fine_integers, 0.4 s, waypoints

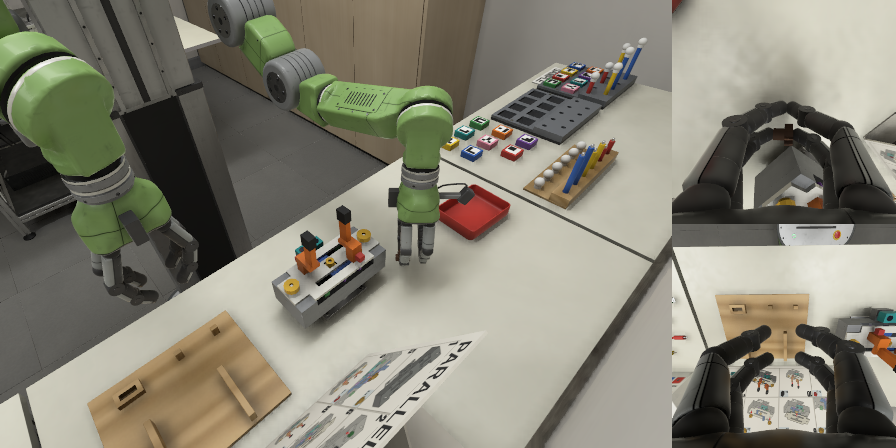R 457 -187 199, 0 0 -100, -2 100 0, 26, tips 18 -21 146, 18 21 147, -18 21 146, -18 -21 146. L 583 189 49, 13 -13 -98, 69 -70 18, 0, tips 18 9 146, 18 -4 146, -18 -19 147, -18 17 146. Base. Camera 857 -203 582, -56 45 -69, 66 75 -6
45693,-18739,19874,-283,31413,-29,2627,1831,-2122,14633,1842,2105,14700,-1842,2071,14644,-1842,-2084,14648,58307,18898,4907,27504,11227,1052,0,1803,919,14568,1842,-375,14617,-1842,-1870,14654,-1842,1732,14619,0,0,0

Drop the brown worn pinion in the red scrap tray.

45688,-18762,19878,-281,31414,-52,2610,1830,-2137,14657,1842,2113,14695,-1842,2106,14667,-1842,-2142,14670,58387,19660,5332,27814,10937,854,0,1801,672,14458,1842,-12,14457,-1842,-1447,14543,-1842,1276,14488,-7,-16,-3
